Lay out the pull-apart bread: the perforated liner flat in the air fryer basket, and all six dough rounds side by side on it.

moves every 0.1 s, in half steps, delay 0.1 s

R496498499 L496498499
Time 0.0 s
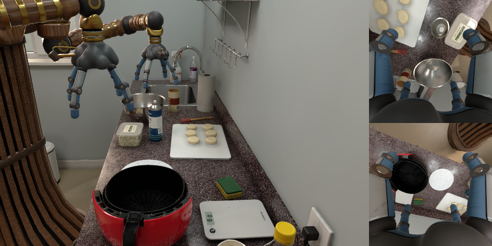C524 R435577455500600500537500593195t500390679i609500679m500609679r391500679e347523401 L467597596500600500463500407195t500610679i610500679m500390679r390500679e419539688

B499497501
B498490503
B495480506
R493500493 B493469508
B491460510
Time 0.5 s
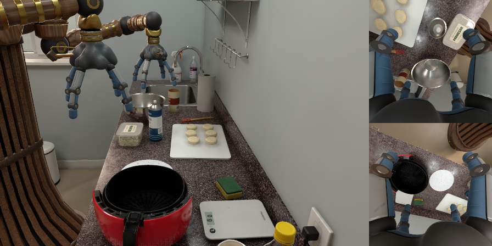C524 R433577451499600500536501593195t500390679i609500679m500609679r391500679e344523395 L462597592499600500464499407195t500610679i610500679m500390679r390500679e412538683

B489452513
B487445515
B487440516
B487437517
B486436518
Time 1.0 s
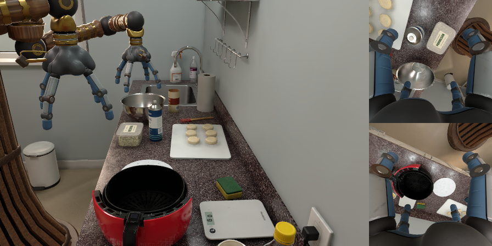C524 R421577432500600500530500595195t500390679i609500679m500609679r391500679e337523372 L442597575500600500470500405195t500610679i610500679m500390679r390500679e388539663

B485435518
B486436517
B487439517
B488444516
B488450514
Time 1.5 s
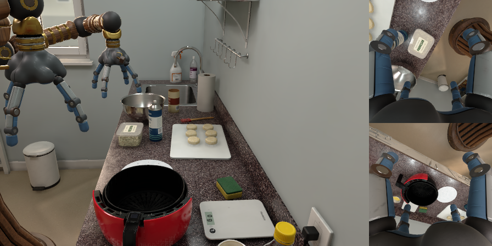C524 R410577410500600500524500597195t500390679i609500679m500609679r391500679e330523345 L421596554500600500476500403195t500610679i610500679m500390679r390500679e361539639

B490458511
B492466509
B495476507
B497486504
hold
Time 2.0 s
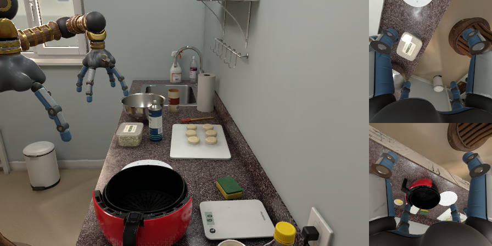C524 R405577399500600500521500598195t500390679i609500679m500609679r391500679e327523332 L412596544500600500479500402195t500610679i610500679m500390679r390500679e349539627

hold
hold
hold
hold
hold
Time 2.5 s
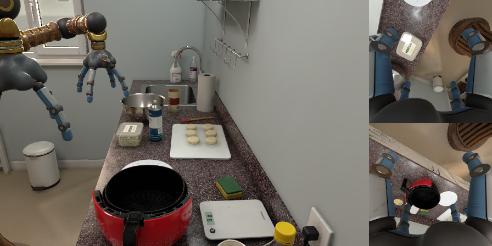C524 R405577401500600500521500598195t500390679i609500679m500609679r391500679e327523332 L412597545500600500479500402195t500610679i610500679m500390679r390500679e349539627

hold
hold
hold
R511512522501488496500t500501500i499500500m500499500r501500500 L506498525t500499500i499500500m500501500r501500500
R522524542501476494500t500507500i494500500m500494500r506500500 L517498551t500493500i493500500m500507500r507500500
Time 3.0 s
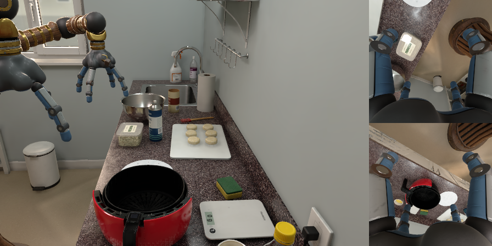C524 R406578402501600500518500598195t500391679i609500679m500609679r391500679e328524333 L413597546500600500479500402195t500610679i610500679m500391679r390500679e349539628

R528530553499470492500t500512500i488500500m500488500r512500500e542524527 L527498573t500488500i488500500m500512500r512500500
R530530553498466490500t500511500i489500500m500489500r511500500e539520526 L532500586t500489500i488500500m500511500r511500500
R527528551500464490500t500508500i489500500m500489500r511500500e535520523 L531498590t500492500i489500500m500511500r511500500
R523528546500466490500t500505500i489500500m500489500r511500500e533526521 L530498585t500495500i489500500m500511500r511500500
R522526542498466490500t500505500i489500500m500489500r511500500e531526521 L525498573t500495500i489500500m500511500r511500500
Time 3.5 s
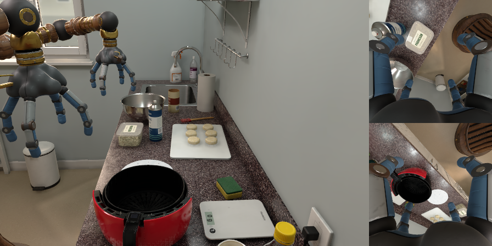C524 R415587416508600500486501599168t500405679i593500679m500593679r407500679e338530339 L422597569499600499479499402168t500595679i592500679m500408679r407500679e341542633

R522526540498466490500t500506500i489500500m500489500r511500500e529520523 L520498556t500494500i489500500m500511500r511500500
R523524538498466490500t500507500i489500500m500489500r511500500e527518522 L512496530t500493500i489500500m500511500r511500500
R521524538496466489500t500508500i489500500m500489500r511500500 Lt500492500i489500500m500511500r511500500
R519522537496466487500t500508500i489500500m500489500r511500500 Lt500492500i489500500m500511500r511500500
R519520537496466487500t500509500i489500500m500489500r511500500 L496498497t500491500i488500500m500511500r512500500
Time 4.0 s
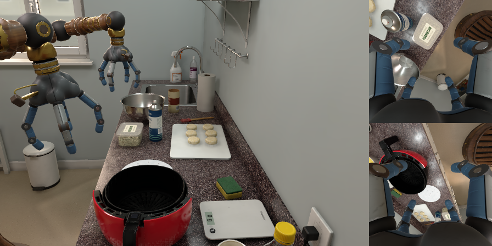C524 R422594427517598501455507589140t500416679i576500679m500576679r424500679e345535345 L425597577500600500479500402140t500584679i576500679m500424679r424500679e339543634

R519520535494466489500t500509500i489500500m500489500r511500500 Lt500491500i488500500m500512500r512500500
R519522535494466489500t500509500i488500500m500488500r512500500 Lt500491500i488500500m500512500r512500500
R519522533494466489500t500509500i488500500m500488500r512500500e519510521 Lt500491500i488500500m500512500r512500500
R519520533494466489500t500510500i488500500m500488500r512500500 Lt500490500i488500500m500512500r512500500
R517518533492468489500t500511500i487500500m500487500r513500500 Lt500488500i488500500m500513500r512500500
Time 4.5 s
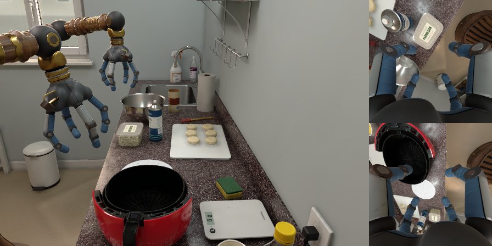C524 R429600437526596502430518569109t500431679i559500679m500559679r441500679e350538350 L425597577500600500479500402109t500570679i558500679m500441679r442500679e339543634

R517520533492468489500t500512500i487500500m500487500r513500500 Lt500488500i488500500m500513500r513500500
R517520533492468489500t500512500i487500500m500487500r513500500 Lt500488500i494500500m500506500r506500500
R517520533492468489500t500513500i489500500m500489500r511500500 Lt500487500i495500500m500505500r505500500
R517520533489466490500t500513499i494500499m500494499r506500499 Lt500488500
R517520533489468490500t500513499i496500499m500496499r504500499e520504529 Lt500494498i488500497m500512497r512500497
